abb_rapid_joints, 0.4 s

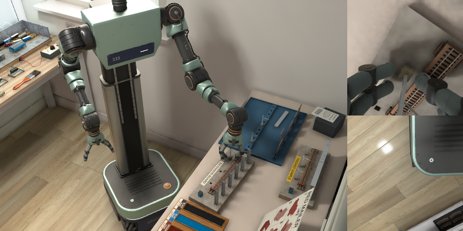R joints -49 1 107 0 -58 -90, 99 -241 670, 0 0 -100, -1 100 0, 126, tips 0 -75 146, 12 74 147, -12 74 147. L joints 31 5 62 11 -91 -126, 584 257 827, 3 -11 -99, 56 82 -7, 22, tips 0 20 145, 12 -19 145, -12 -20 147. Torso joints 782. Base. Camera 1613 -503 2139, -70 33 -64, 45 89 -4
T_ROB_R: MoveAbsJ [-48.9,0.6,106.6,0.3,-57.9,-90.2], vmax, fine, tool0;
T_ROB_R: g_MoveTo 126.1;
T_ROB_R: Set_thumb [0.0,-74.9,145.6];
T_ROB_R: Set_index [11.5,73.7,146.7];
T_ROB_R: Set_middle [-11.5,73.7,146.7];
T_ROB_L: MoveAbsJ [31.0,5.3,61.9,11.0,-91.4,-126.4], vmax, fine, tool0;
T_ROB_L: g_MoveTo 22.1;
T_ROB_L: Set_thumb [0.0,19.5,144.7];
T_ROB_L: Set_index [11.5,-19.2,145.2];
T_ROB_L: Set_middle [-11.5,-20.1,146.7];
Set_torso [781.9];
Set_base [0.0,0.0,0.0];

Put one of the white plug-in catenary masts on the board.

T_ROB_R: MoveAbsJ [-48.9,0.5,106.7,0.2,-58.0,-90.2], vmax, fine, tool0;
T_ROB_L: MoveAbsJ [30.7,5.8,63.3,11.5,-92.5,-126.3], vmax, fine, tool0;
T_ROB_L: g_MoveTo 25.9;
T_ROB_L: Set_thumb [0.0,21.2,145.3];
T_ROB_L: Set_index [11.5,-19.8,146.8];
T_ROB_L: Set_middle [-11.5,-20.2,146.7];
